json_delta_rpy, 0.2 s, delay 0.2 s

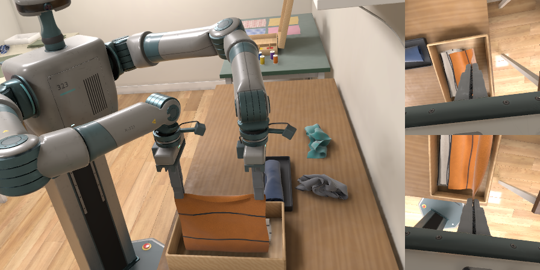R 537 -32 244, 0 0 -100, 50 -87 0, 3. L 726 78 243, 0 1 -100, 50 -87 0, 3. Base. Camera 1180 -570 895, -60 62 -50, 76 63 -13

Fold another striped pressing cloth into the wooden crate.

{"right": {"position": {"x": -6.1, "y": 10.7, "z": -10.3}, "grip": 0.00}, "left": {"position": {"x": -6.5, "y": 11.1, "z": -10.0}, "rotation": {"roll": -0.2, "pitch": 0.1, "yaw": 0.0}, "grip": 0.04}}
